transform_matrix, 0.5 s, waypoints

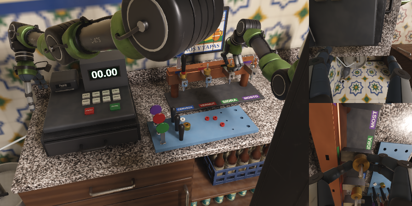R 682 -239 1079, -1 0 -100, -98 -20 1, 26, tips 0 -22 129, 12 22 130, -12 21 130. L 580 627 1150, 0 0 -100, -99 12 0, 126, tips 0 75 145, 12 -74 147, -12 -74 147. Base. Camera -289 327 1687, 79 -15 -60, -21 -98 -4
right matrix: 0.200 -0.980 -0.007 0.682 -0.980 -0.200 0.002 -0.239 -0.003 0.006 -1.000 1.079; gripper: 0.026; thumb: 0.000 -0.022 0.129; index: 0.012 0.022 0.130; middle: -0.012 0.021 0.130
left matrix: -0.121 -0.993 -0.001 0.580 -0.993 0.121 0.000 0.627 0.001 0.001 -1.000 1.150; gripper: 0.126; thumb: 0.000 0.075 0.145; index: 0.012 -0.074 0.147; middle: -0.012 -0.074 0.147
base: 0.000 0.000 0.000

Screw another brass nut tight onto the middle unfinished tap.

right matrix: 0.942 -0.334 -0.005 0.681 -0.334 -0.942 -0.003 -0.236 -0.004 0.005 -1.000 1.076; gripper: 0.032; thumb: 0.000 -0.025 0.129; index: 0.012 0.025 0.130; middle: -0.012 0.024 0.130
left matrix: -0.121 -0.993 -0.002 0.580 -0.993 0.121 0.000 0.627 0.001 0.002 -1.000 1.149
